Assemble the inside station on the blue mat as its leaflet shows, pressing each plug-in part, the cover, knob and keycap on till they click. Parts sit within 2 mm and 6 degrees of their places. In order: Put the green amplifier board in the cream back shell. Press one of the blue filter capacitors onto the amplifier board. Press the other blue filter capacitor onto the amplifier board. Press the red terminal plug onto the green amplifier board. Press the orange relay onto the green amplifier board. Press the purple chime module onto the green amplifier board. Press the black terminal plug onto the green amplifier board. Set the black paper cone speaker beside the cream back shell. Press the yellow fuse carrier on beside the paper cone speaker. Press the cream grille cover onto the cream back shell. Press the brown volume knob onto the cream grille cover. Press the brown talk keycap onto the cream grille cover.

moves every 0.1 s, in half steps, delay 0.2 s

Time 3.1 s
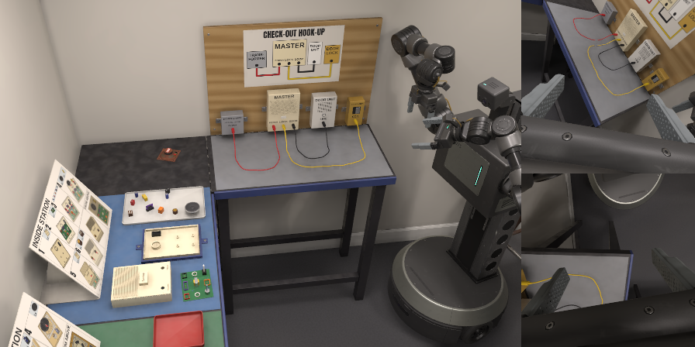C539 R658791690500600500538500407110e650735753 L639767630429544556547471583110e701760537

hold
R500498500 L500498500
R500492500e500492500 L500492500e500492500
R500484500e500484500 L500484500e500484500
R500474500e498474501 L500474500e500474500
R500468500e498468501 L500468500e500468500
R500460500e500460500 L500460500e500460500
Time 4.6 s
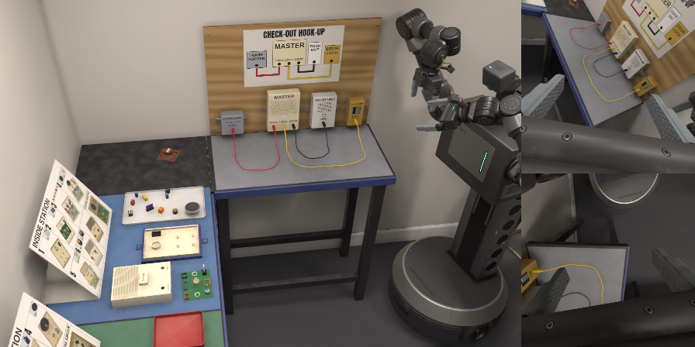C539 R658771690500600500538500407110e652716753 L639747630429544556547471583110e701741537

R500458500e497458499 L503458501e499458498
R500454500e500454500 L502454499e500456500
R500458500e497458499 L500458500e500456500
R500454500e503454501 L500454500e500454500
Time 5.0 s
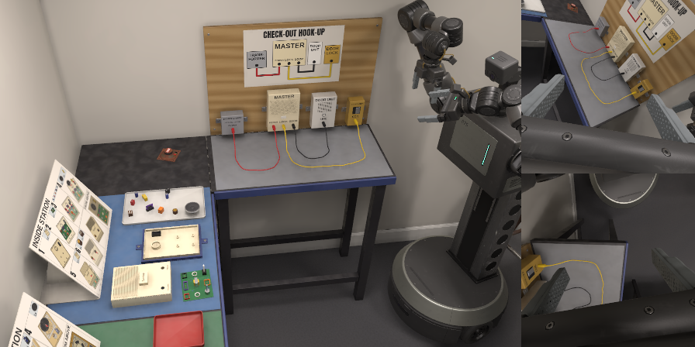C539 R658761690500600500538500407110e652705753 L639737630429544556547471583110e701730537

R500456500e500456500 L500456500e500454500
R501456502e498456501 L500456500e500456500
R501456502e500456500 L500456500e500456500
R500454500e500454500 L500454500e500456500
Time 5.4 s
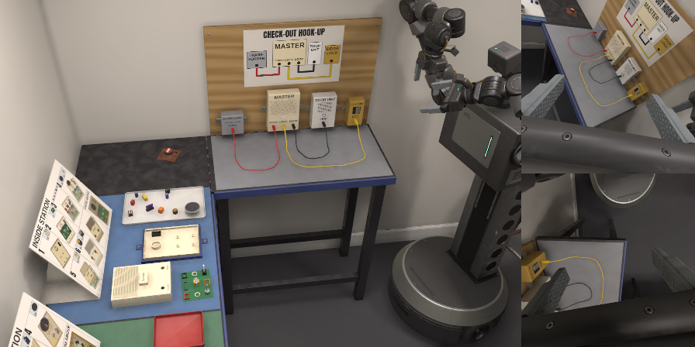C539 R658753690500600500538500407110e652698753 L639729630429544556547471583110e701723537

R500456500e497456499 L500456500e500456500
R500456500e500456500 L500456500e500456500
R500456500e500456500 L500456500e500456500
R500454500e502456499 L501456502e500456500
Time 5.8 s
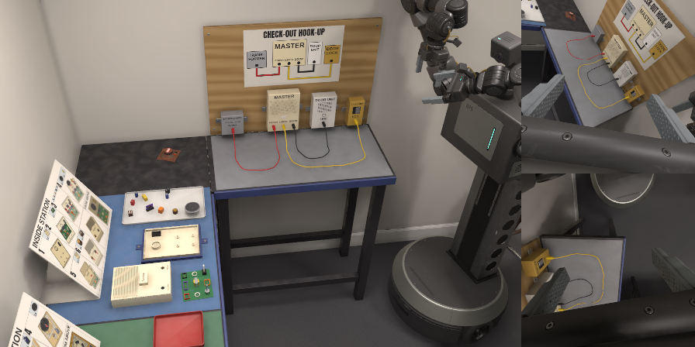C539 R658744690500600500538500407110e652689753 L639720630429544556547471583110e701715537

R500454500e500454500 L501456502e500456500
R500454500e500454500 L500454500e500454500
R502456499e499456498 L500454500e500456500
R500456500e500456500 L500456500e500456500
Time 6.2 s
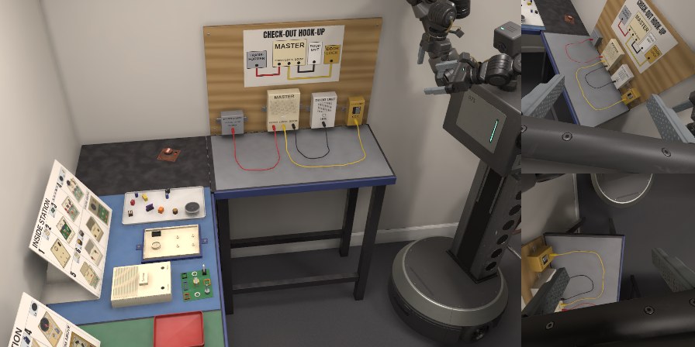C539 R658735690500600500538500407110e652680753 L639711630429544556547471583110e701705537

R500456500e500456500 L500454500e500456500
R500458500e497458499 L500458500e500456500
R500458500e497458499 L500458500e500458500
R500458500e497458499 L500458500e500458500
